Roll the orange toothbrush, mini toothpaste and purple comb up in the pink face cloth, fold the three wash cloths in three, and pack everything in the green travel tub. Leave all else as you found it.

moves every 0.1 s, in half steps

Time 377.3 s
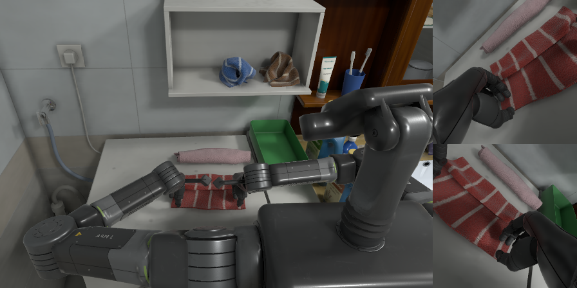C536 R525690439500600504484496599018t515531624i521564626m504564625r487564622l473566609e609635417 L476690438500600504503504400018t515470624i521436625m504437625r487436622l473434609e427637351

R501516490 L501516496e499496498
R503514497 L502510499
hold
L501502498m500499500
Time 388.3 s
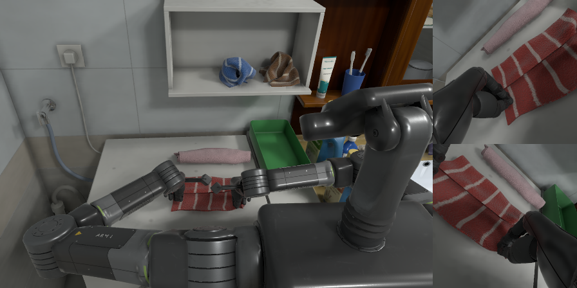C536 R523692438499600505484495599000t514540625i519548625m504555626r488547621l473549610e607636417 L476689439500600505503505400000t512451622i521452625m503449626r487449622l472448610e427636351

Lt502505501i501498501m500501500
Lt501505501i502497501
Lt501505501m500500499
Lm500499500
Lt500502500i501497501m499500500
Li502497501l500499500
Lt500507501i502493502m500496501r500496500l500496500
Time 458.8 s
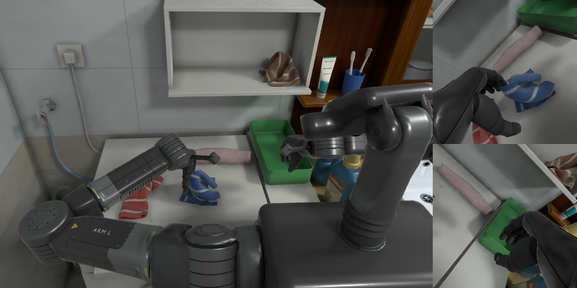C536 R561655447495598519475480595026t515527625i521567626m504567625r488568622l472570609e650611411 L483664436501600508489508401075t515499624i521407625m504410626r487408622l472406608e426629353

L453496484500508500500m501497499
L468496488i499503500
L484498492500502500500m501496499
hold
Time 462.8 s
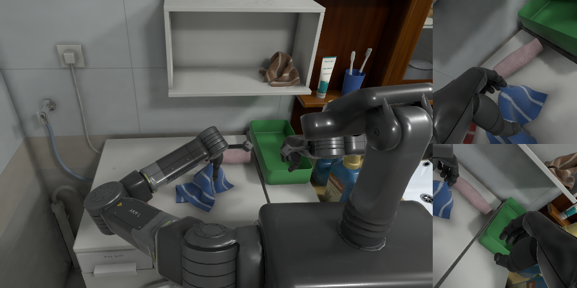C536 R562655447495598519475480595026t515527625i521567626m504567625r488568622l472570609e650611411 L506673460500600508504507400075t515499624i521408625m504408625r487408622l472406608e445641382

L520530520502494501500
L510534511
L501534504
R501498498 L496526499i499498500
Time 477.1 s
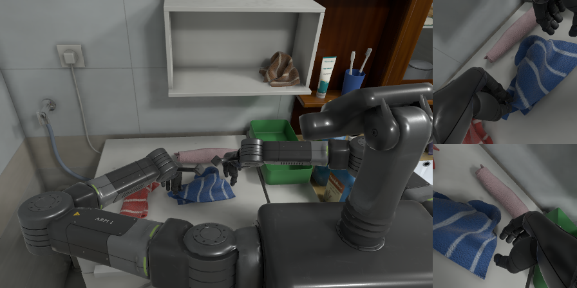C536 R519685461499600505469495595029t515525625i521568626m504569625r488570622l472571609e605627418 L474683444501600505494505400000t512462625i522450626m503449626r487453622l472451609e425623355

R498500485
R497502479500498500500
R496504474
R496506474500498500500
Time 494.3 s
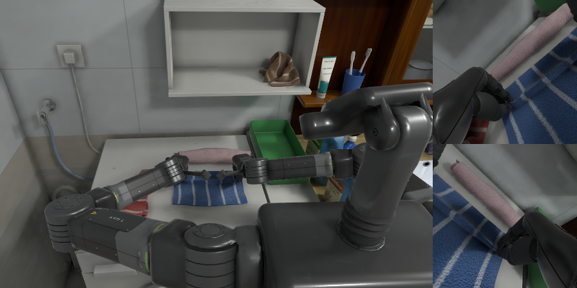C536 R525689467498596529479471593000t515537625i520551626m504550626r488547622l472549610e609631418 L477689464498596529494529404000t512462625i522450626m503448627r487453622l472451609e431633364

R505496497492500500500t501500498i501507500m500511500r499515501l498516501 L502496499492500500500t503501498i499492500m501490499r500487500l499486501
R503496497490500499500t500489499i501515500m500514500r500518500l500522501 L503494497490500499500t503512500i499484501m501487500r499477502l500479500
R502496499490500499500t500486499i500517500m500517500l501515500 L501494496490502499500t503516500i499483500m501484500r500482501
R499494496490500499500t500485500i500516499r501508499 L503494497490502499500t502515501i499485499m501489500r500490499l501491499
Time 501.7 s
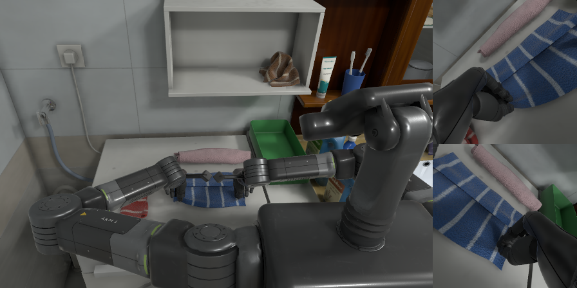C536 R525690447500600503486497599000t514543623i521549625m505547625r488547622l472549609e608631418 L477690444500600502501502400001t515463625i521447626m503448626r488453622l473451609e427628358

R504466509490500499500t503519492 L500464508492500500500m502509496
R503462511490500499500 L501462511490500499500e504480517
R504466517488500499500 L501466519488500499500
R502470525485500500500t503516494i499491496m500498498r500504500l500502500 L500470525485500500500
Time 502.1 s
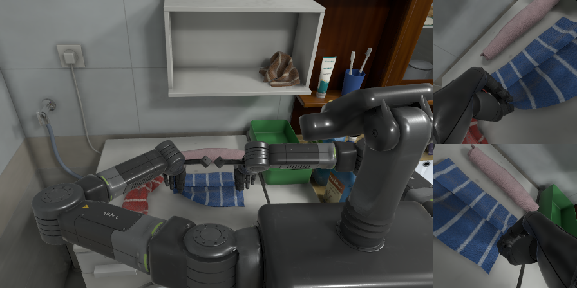C536 R526683450500600494486506599000t514543623i521549625m505547625r488547622l472549609e609628419 L477683447501600494501494400001t516463625i521447626m505448626r488453622l473451609e428625362

R498474531485500500500m500498497l500503500 L501474529484500500500
R500478531485500500500 L500478531484500500500
R500484533482500499500t503514495i498490496e480486499 L499482535484500500500
R499490535480500499500t501505498i499495498m499499499e469488498 L501490535482500499500
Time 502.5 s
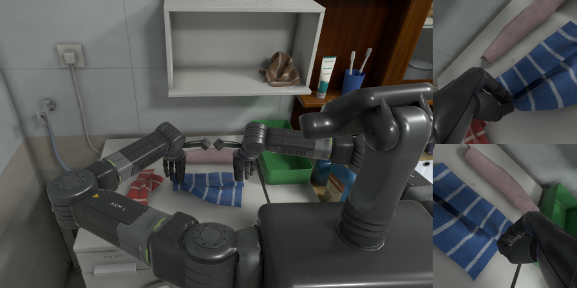C536 R525679457501598481486519597000t514545623i521552626m505550625r488551622l472552609e606625419 L476679454502598481501481402001t516463625i521447626m505448626r488453622l473451609e432623371

R498496539480500499500t501499499i500498499m499500500 L501496537480500499500
R500504539480500499500t500498499 L500504539479500501500
R501508537480500499500 L501508537479500501500
R501512535482500499500 L501512535482500499500
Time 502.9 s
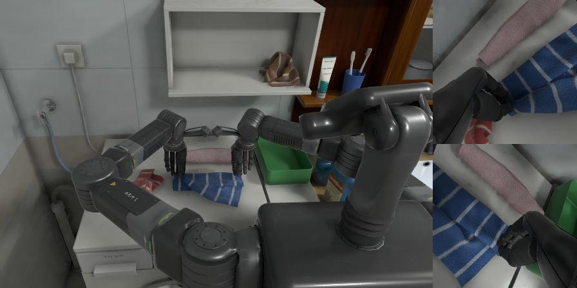C536 R525680465502594466486534593000t514542623i522551625m504550625r488551622l472552609e597625417 L476681462502594466500466406001t516463625i521447626m505448626r488453622l473451609e440623382

R502518532485500500500t501501500 L500516531484500498500
R501522527487500501500t501502500 L501520527488500499500
R501522521 L500522523494500500500
R502520515 L500520516
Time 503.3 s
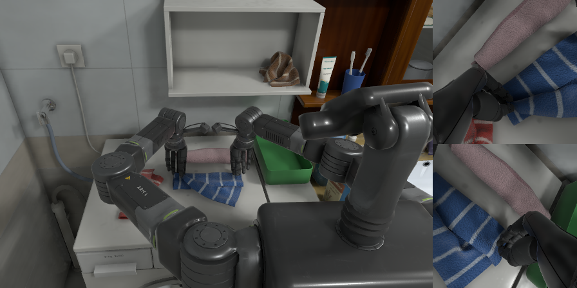C536 R524685470502591459486541590000t514542623i522551625m503550625r488551622l472552609e586626414 L476685467503591459500459409001t516463625i521447626m505448626r488453622l473451609e448625390

R504516509504502499500 L500516508504500501500
R503510503506502500500 L504510501506500502500
L502502499
hold
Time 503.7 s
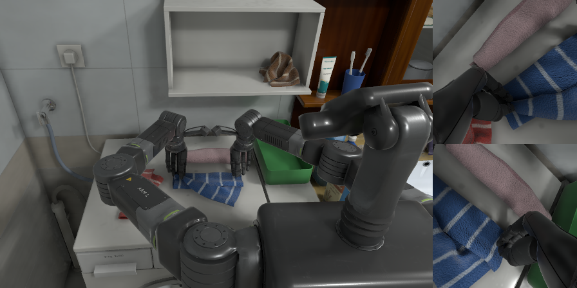C536 R524687471502592461487539591000t514542623i522551625m503550625r488551622l472552609e585627413 L476687468503592461500461408001t516463625i521447626m505448626r488453622l473451609e449626390

hold
R502492492504500499500t501500500i499500500m500501500r500502500l500502500
R500484485506502500500t500492501i500508501m500508501r500508500l499507501
R500470477513506499500t500484501i501514501m500515501r500517501l499514501
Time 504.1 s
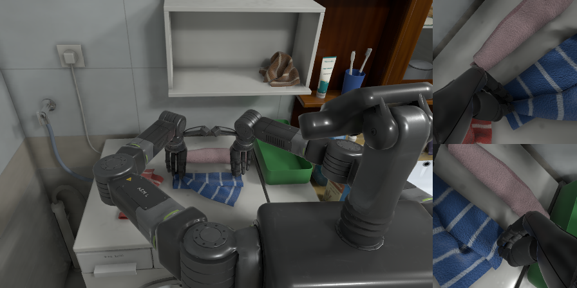C536 R524686470502593464488536593001t514539624i522554626m503554625r488555622l472556610e588627414 L476687468503592461500461408001t516463625i521447626m505448626r488453622l473451609e449626390

R499462471517510498500t500482501i500516501m501518501r500513500l501513500
R499462465519512497500i500514499m501512499r500508499l501511499e534478513
R494468459519514497500i499508499m500507499r500506499l501507499e523478508
R490480458517516498500t501499500i499503499l500506500e509482504
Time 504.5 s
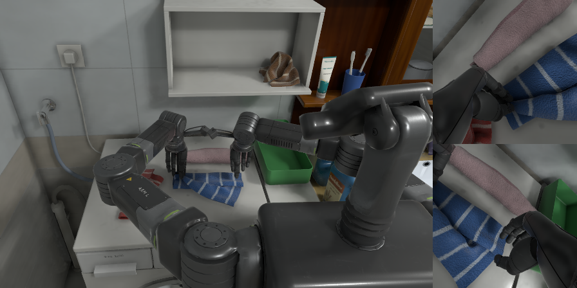C536 R523679463501598478497522597031t514523624i522570625m504569625r487568622l472570609e596623417 L476687468503592461500461408001t516463625i521447626m505448626r488453622l473451609e449626390

R490490458515520498500t501500500e500492500
R490494458515522498500
R486496457517524498500
R486500457517524498500
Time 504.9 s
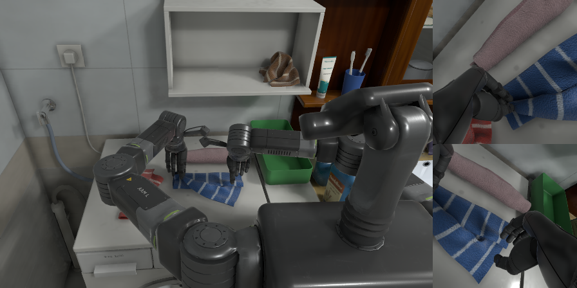C536 R520678455499599490514510599031t515524624i521570625m504570625r487570622l472573609e595622417 L476687468503592461500461408001t516463625i521447626m505448626r488453622l473451609e449626390

R489502456515522498500
R490508460515522498500e471518491
R492516467515520498500e470530488
R494528474511514497500e476534488
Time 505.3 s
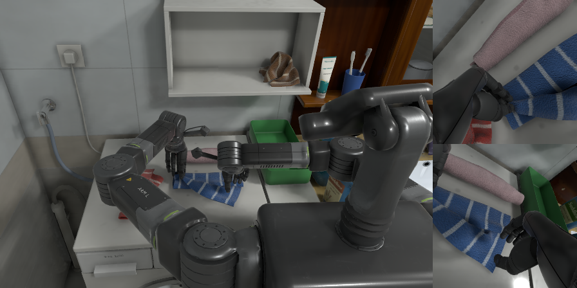C536 R518680449500600500527500596031t515524624i521570625m504570625r487570622l472573609e590625415 L476687468503592461500461408001t516463625i521447626m505448626r488453622l473451609e449627391

R499532481509508498500
R501528488507504498500
R502518492e489522493
R501510496
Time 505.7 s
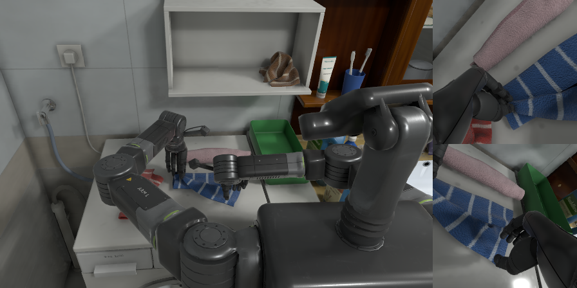C536 R517687446502600505531495595031t515524624i521570625m504570625r487570622l472573609e588630414 L476687468503592461500461408001t516463625i521447626m505448626r488453622l473451609e449626391

hold
hold
hold
R503504497
R503512497
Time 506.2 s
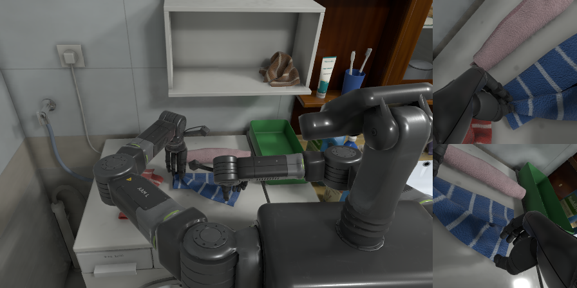C536 R517688446502600505531495595031t515524624i521570625m504570625r487570622l472573609e588632413 L476687468503592461500461408001t516463625i521447626m505448626r488453622l473451609e449626391

R502516499
R502516499e498524493
R502514499e498526493
R502514499e498522493
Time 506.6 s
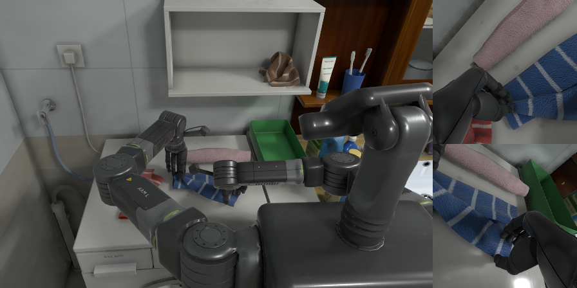C536 R517692446502600505531495595031t515523624i521570625m504570625r487570622l472573609e588636412 L476687468503592461500461408001t516463625i521447626m505448626r488453622l473451609e449626391

Re497512495
hold
R502504499
Rm501500501
Rt500502500i500497500m501498501r500497500l500497500
Rt500504500i500495500m500496500r500495500l500495500
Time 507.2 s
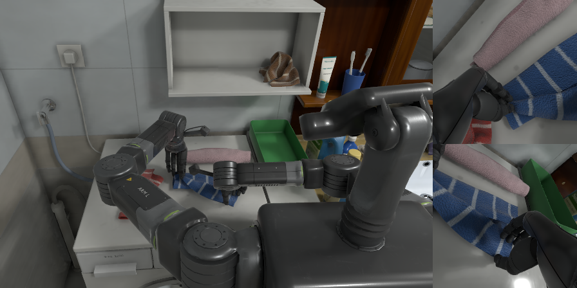C536 R517692446501600505531495595031t515524624i521570625m504569625r487570622l472572609e588637412 L476687468503592461500461408001t516463625i521447626m505448626r488453622l473451609e449626391

R502502499i500495500m500495500r500495500
Rt500504500i500495500m500495500r500495500l500495500
Rt500503500i500494500m500495500r500495500l500494500
Rt500503500i500494500m500495500r500495500l500494500
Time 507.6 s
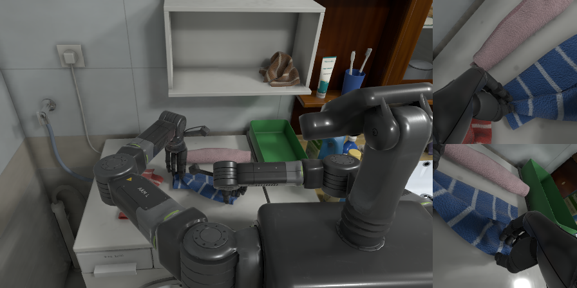C536 R517692446502600505531495595021t515528624i521564626m504564625r487563622l472566610e588637412 L476687468503592461500461408001t516463625i521447626m505448626r488453622l473451609e449626391

Rt500504500i500494500m500495500r500495500l500494500
Ri500493499m500495500r500495500l500494500
Rt500504500i500493499m500495500r500495500l501494500
Rt500504500i500493499m500495500r500495500l501494500
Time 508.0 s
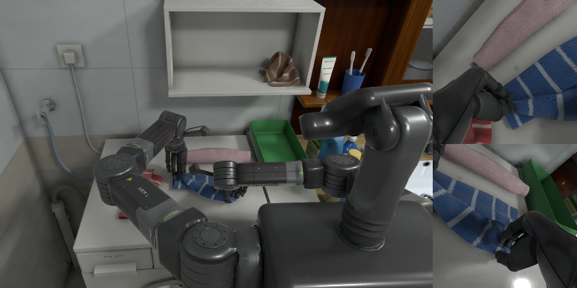C536 R517692446502600505531495595012t515531624i521557625m504558625r487557622l472558610e588637412 L476687468503592461500461408001t516463625i521447626m505448626r488453622l473451609e449626391

Rt500505500i500495500m500495500r500495500l500494500
Rt500505500i500495500m500495500r500495500l500494500
Rt500506500i500494500m500495500r500494500l500494500
Rt500507500i500493499m500495500r500494500
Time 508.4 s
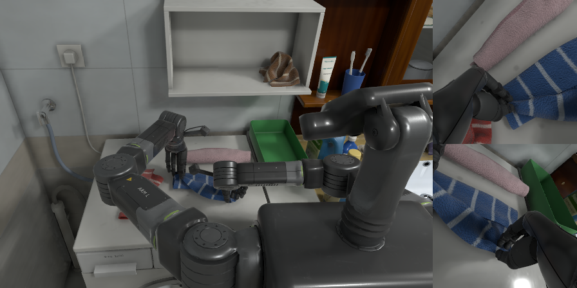C536 R517692446502600505531495595005t515533625i521553626m504554626r487551622l472551610e588637412 L476687468503592461500461408001t516463625i521447626m505448626r488453622l473451609e449626391

Rt500502499i500493498m500494499
Rt500510497m500496498
Rt502521493i499490496m501493497
Rt503530489i498487495m501492496
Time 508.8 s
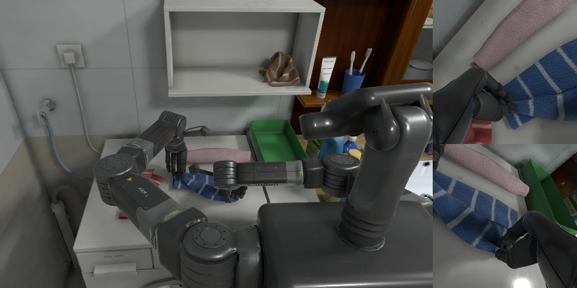C536 R517692446502600505531495595002t515534625i521548625m504552626r487547622l472549610e588637412 L476687468503592461500461408001t516463625i521447626m505448626r488453622l473451609e449626391

Rt503532488i498486494m501491496
hold
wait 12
R504498499498498501500
R506492502496494501500
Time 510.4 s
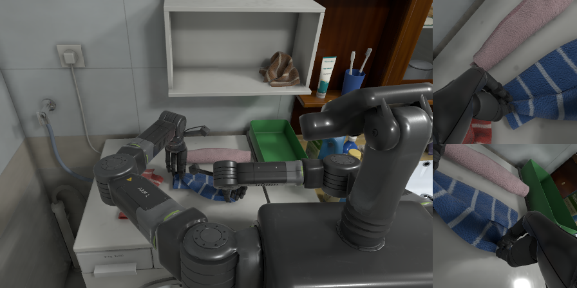C536 R517691446501600504530495595001t515535625i520550625m504553626r487547622l472549610e588637412 L476687468503592461500461408001t516463625i521447626m505448626r488453622l473451609e449626391

R509484504493492502500
R509478504493490502500
R509474504493490502500
R509474504493490502500
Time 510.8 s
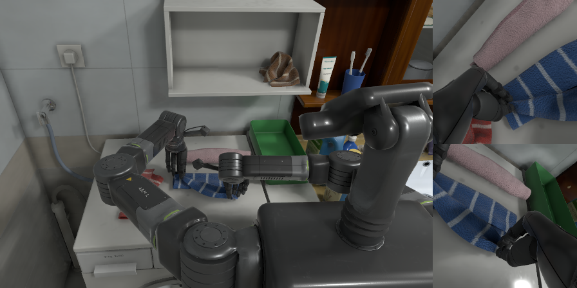C536 R519688447500600499524501597001t515536625i520550625m504553627r487547622l472549610e592635414 L476687468503592461500461408001t516463625i521447626m505448626r488453622l473451609e449626391

R509476504493490502500
R507482504495492503500
hold
R502496499
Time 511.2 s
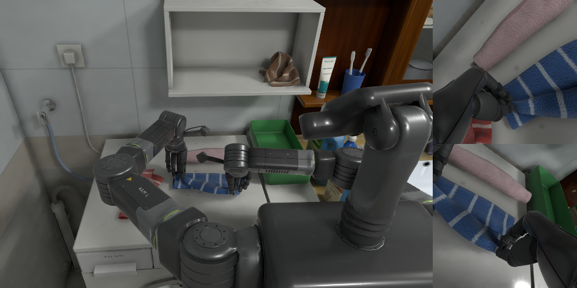C536 R520685448499600496519504598001t515536625i520550625m504553627r487547622l472549610e595633415 L476687468503592461500461408001t516463625i521447626m505448626r488453622l473451609e449626391

R503498497498500499500
hold
R502498499500500500500
hold
R504494501500498500500 L503494497
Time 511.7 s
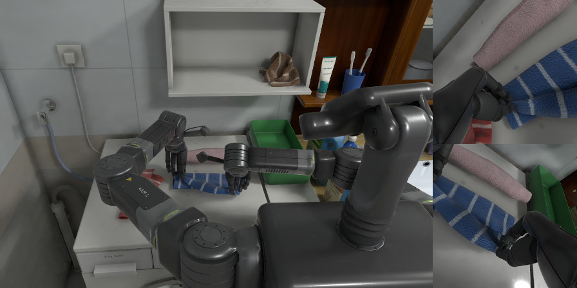C536 R520685448499600495519505598001t515536625i520550625m504553627r487547622l472549610e595633415 L476687468503592461500461408001t516463625i521447626m505448626r488453622l473451609e449626391

R507492504498494501500 L502490492502500501500
R510488509494490500500 L503484490506500500500
R513484512492486500500 L504480486508500500500
R515480514492484500500 L502478486508500500500
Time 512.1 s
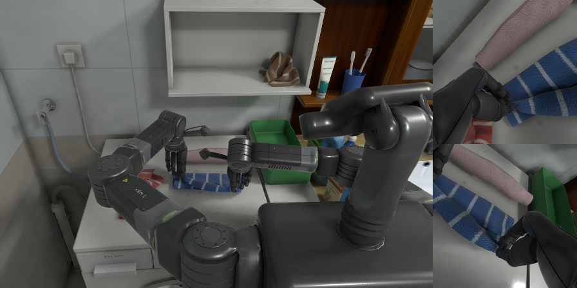C536 R521683450499600491512509599001t515536625i520550625m504553626r487547622l472549610e597632416 L476685467503593464500464407001t516463625i521447626m505448626r488453622l473451609e446626388

R515482514493482502500t503529487 L502478484506500502500
R514484518493484502500 L502480484506500502500
R511484519491484502500 L502480484506500500500
R510486523491484502500 L502480484508500500500
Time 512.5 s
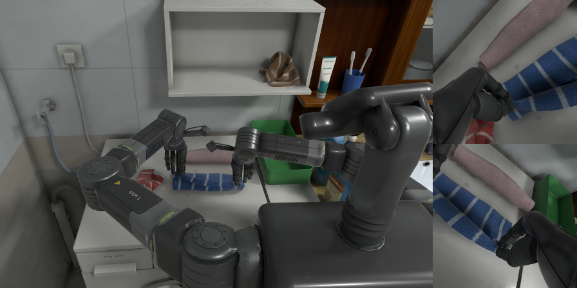C536 R524680454500599485500515599001t515536625i520550625m504553626r487547622l472549610e602630417 L476681464502595469500469405001t516463625i521447626m505448626r488453622l473451609e442624384

R510488525491486502500 L502480484508500500500e484488483
R509490529489486501500e499484502 L503482482506500500500
R508490531489486501500e495476503 L501484482506500502500
R506492524491490502500e495478503 L502488486504500501500
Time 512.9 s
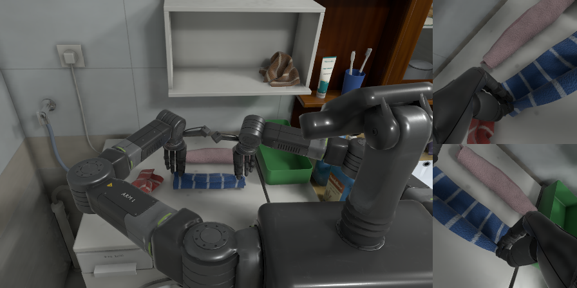C536 R525678460501597478489522597000t515536625i520550625m504553626r487547622l472549610e602627418 L476678461502597474501474403001t516463625i521447626m505448626r488453622l473451609e438622380

R504494516495494503500e495484503 L501490490502500501500
R502496507498496501500
hold
hold
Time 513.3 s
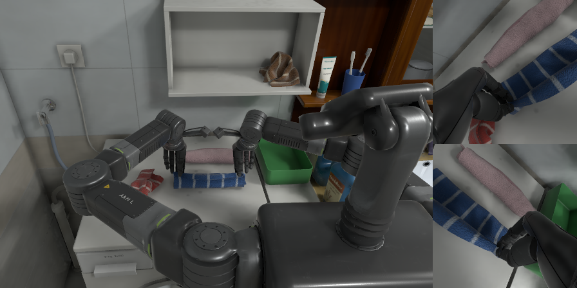C536 R525677462501597475486525596000t516536625i520550625m504553626r487547622l472549610e602625418 L476677460502597475501475403001t516463625i521447626m505448626r488453622l473451609e438622379

R503500505498500499500 L501500502498500499500
R503502511496500501500 L501504511496500499500
R503506519492500500500 L499508518492500500500
R504510526488500499500 L498510524487500501500
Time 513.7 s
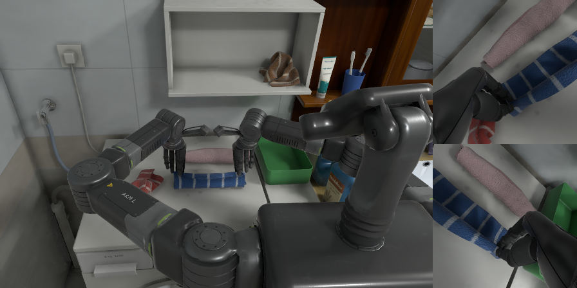C536 R525678465501596472486528595000t516536625i520550625m504552626r487547622l472549610e599625418 L476678462502596472501472404001t516463625i521447626m505448626r488453622l473451609e440623382

R503512528488500499500 L497512526485500500500
R504514526488500499500 L498514524487500501500
R504516524488500499500 L499516520488500499500
R503518521487500501500 L499518518490500499500
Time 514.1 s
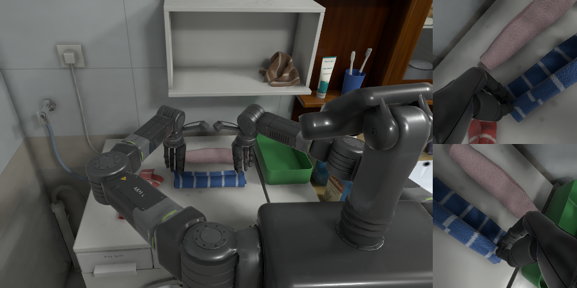C536 R525682470502593462486538592000t516535625i520549625m504552626r487547622l472549610e590626415 L475682467503592462500462408001t516463625i521447626m505448627r488453622l473451609e447624389

R502522517492500500500 L500520516494500500500
R503522513 L501520513496500501500
R502518507502500499500 L502518507502500501500
R504512501506500500500 L502512501506500502500
